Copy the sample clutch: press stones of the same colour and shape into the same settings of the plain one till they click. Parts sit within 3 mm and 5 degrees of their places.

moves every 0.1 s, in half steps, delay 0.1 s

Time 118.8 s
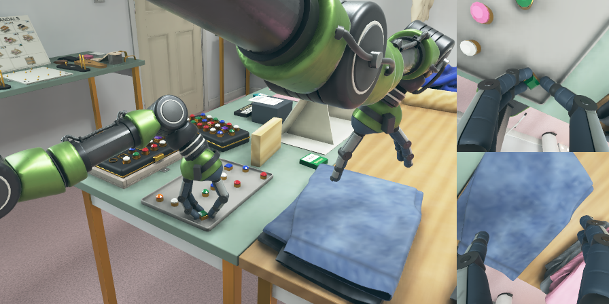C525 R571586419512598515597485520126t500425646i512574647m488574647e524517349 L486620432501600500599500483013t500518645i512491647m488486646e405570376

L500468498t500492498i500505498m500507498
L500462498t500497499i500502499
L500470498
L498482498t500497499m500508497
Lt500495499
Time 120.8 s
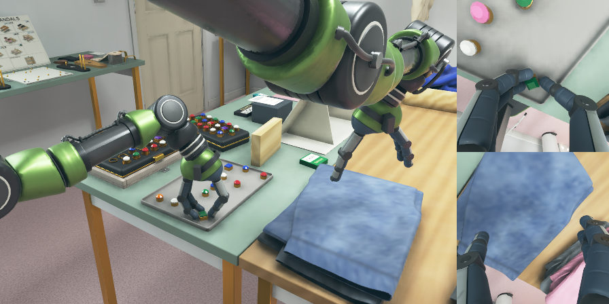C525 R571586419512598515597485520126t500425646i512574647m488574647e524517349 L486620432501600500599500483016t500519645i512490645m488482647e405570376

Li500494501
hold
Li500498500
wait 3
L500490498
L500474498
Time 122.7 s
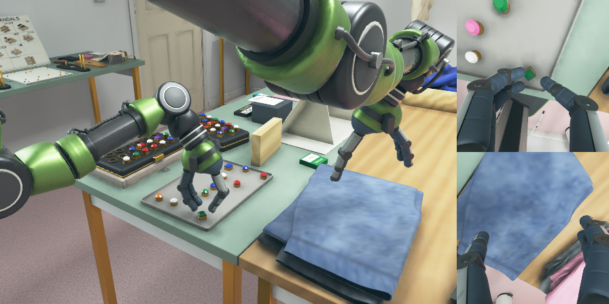C525 R571586419512598515597485520126t500425646i512574647m488574647e524517349 L487615430501600500591500458022t500520645i512480647m488481646e408570379

L495520497500510500500
L496526499t500496500i500504500m500504500
L498524500i500505500m500505500
L498520500t500495500i500505500m500505500
L500510498t500495500i500505500m500505500
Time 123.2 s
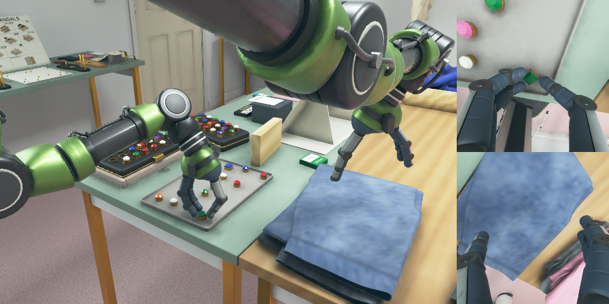C525 R571586419512598515597485520126t500425646i512574647m488574647e524517349 L486619430500600500588500453015t500517645i512484647m488484647e408570379

Lt500501500i500505500m500502500
Lt500498499i500503499m500502499
L498500498t500493497i500506497m500506497
L498484498t500487495i500509496m500509496
L496462499
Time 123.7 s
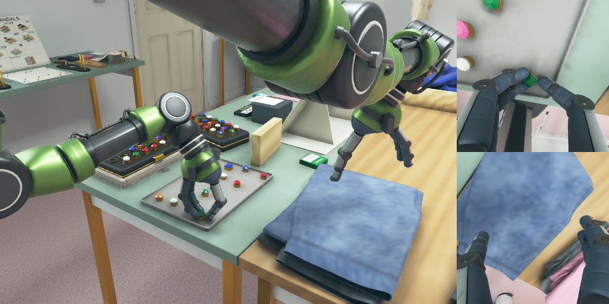C525 R571586419512598515597485521126t500425646i512574647m488574647e524517349 L486620430501600500589500454012t500515645i512486646m488487646e407570379

L485436513500494500500t500490496i500508497m500507498
L470422528500488500500
L446426554500482500500
L425440574500478500500m500508497
L410460589500474500500t500490496i500509497m500509497
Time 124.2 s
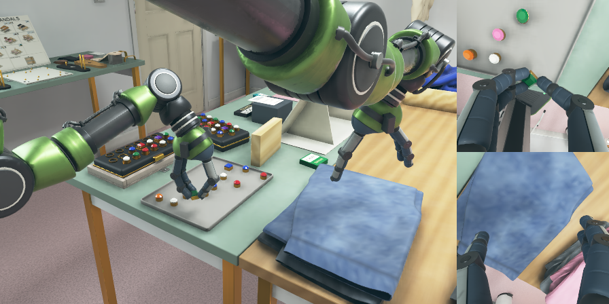C525 R571586419512598515597485520126t500425646i512574647m488574647e524517349 L479607437501600500592499461010t500514645i512486646m488486646e408570380

L404474596500472500500i500509496
L402486598502472502500
L401492600502472502500
L401496600502472502500
L399498600500472500500
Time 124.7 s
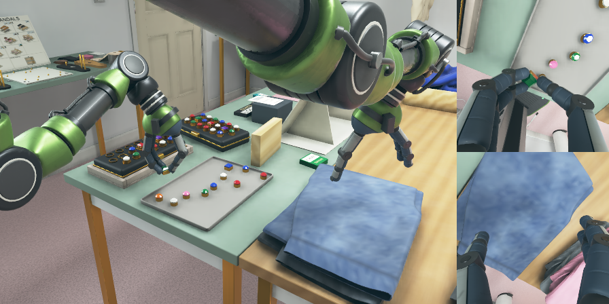C525 R571586419512598515597485520126t500425646i512574647m488574647e524517349 L461603456501600500598499478010t500514645i512486646m488487646e408570383

L401498600502472500500
L400500598502472502500
L402498598502470502500
L402498596502472502500
L412500588502474500500
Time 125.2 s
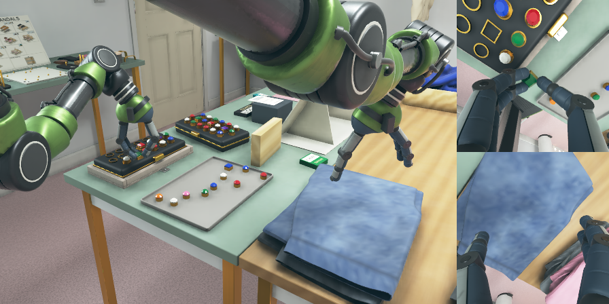C525 R571586419512598515597485520126t500425646i512574647m488574647e524517349 L438603479501600500600499501010t500514645i512486646m488487646e408568396

L425504574502476500500
L446510552500480500500
L467514532500484502500
L483512513
hold
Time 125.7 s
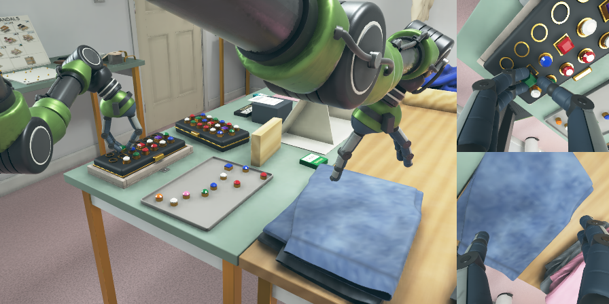C525 R571586419512598515597485521126t500425646i512574647m488574647e524518349 L428605490501600500599499514010t500514645i512486646m488487646e406566403

L498502500502500500500
hold
L500498498
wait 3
L501496496i500509497m500510496
hold
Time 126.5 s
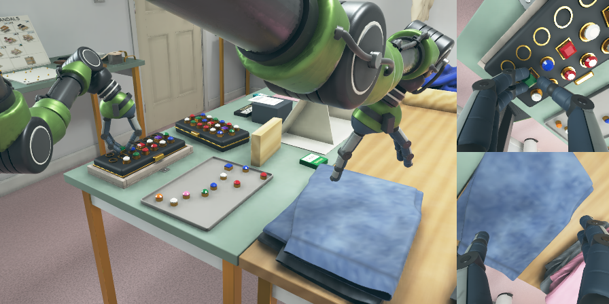C525 R571586419512598515597485521126t500425646i512574647m488574647e524517349 L427606491500600500599500515010t500514645i512486646m488487646e406566403

hold
L501498496
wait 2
L501504494
L502510492500502500500
L502514492
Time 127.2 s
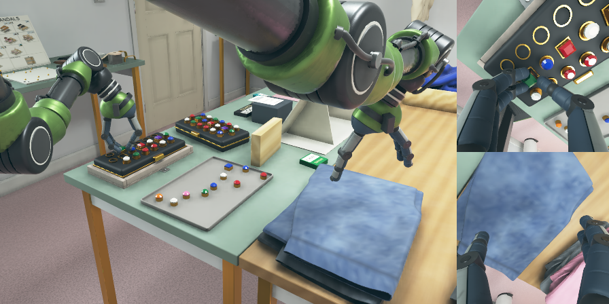C525 R571586419512598515597485520126t500425646i512574647m488574647e524517349 L428606490500600500599500515010t500514645i512486646m488487646e406567402

L501514494
L499512496
L498510498t500492497i500507497m500507497
Lt500497499i500502499m500502499
Lt500501500i500499500m500499500
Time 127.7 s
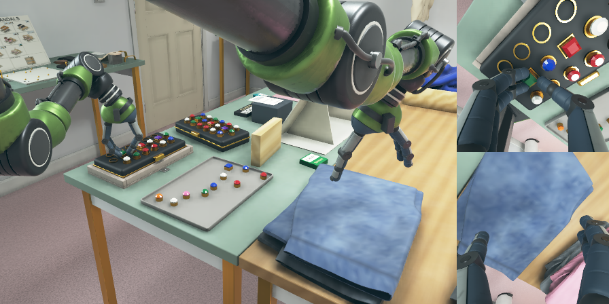C525 R571586419512598515597485521126t500425646i512574647m488574647e524517349 L428609490500600500599500514010t500515645i512486646m488487646e406567402

L500500498t500502500i500497501m500497501
L500496498t500503500i500496501m500496501
L498474498
L495452497500502502500i500496500m500496500
L477450495500500512500m500497500
